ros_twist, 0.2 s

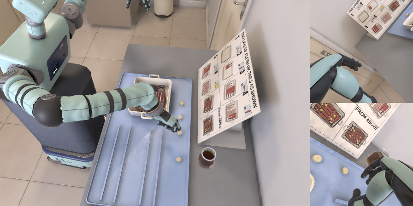R 687 -221 60, 1 0 -100, 96 -29 1, 16, tips 13 18 90, 15 58 92, 5 36 62. L 434 323 225, 0 0 -100, -100 0 0, 81, tips 13 10 103, 18 -89 104, 3 -90 105. Base. Camera 725 -654 827, -12 58 -81, 98 20 0

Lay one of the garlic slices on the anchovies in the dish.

right_twist: {linear: {x: 0.114, y: -0.197, z: -0.011}, angular: {x: 0.01, y: -0.01, z: -0.39}}
right_gripper: {position: 0.014}
right_thumb: {thumb_x: 0.003, thumb_y: 0.006, thumb_z: 0.000}
right_index: {index_x: 0.000, index_y: 0.000, index_z: 0.000}
right_middle: {middle_x: 0.000, middle_y: 0.000, middle_z: 0.000}
left_twist: {linear: {x: 0.000, y: -0.002, z: 0.000}, angular: {x: 0.00, y: 0.00, z: 0.00}}
left_gripper: {position: 0.081}
left_thumb: {thumb_x: 0.000, thumb_y: 0.000, thumb_z: 0.000}
left_index: {index_x: 0.000, index_y: 0.000, index_z: 0.000}
left_middle: {middle_x: 0.000, middle_y: 0.000, middle_z: 0.000}
cmd_vel: {linear: {x: 0.000, y: 0.000}, angular: {z: 0.00}}
